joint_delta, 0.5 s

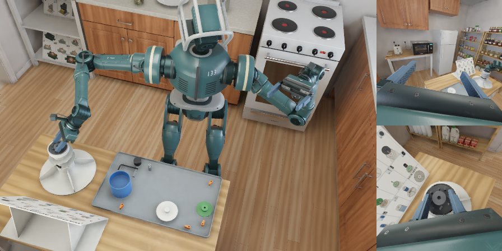R joints 22 90 -29 106 -134 75 83, 433 -594 219, 34 -57 -74, -86 -51 0, 44. L joints 39 56 33 121 -80 82 -6, 376 329 578, 78 -62 -7, -62 -76 -17, 110. Torso joints 398. Base. Camera 1250 37 1394, -65 -4 -76, -11 99 4

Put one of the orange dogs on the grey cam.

R519513522610583507417500 L501500499500500500500500 B500500500
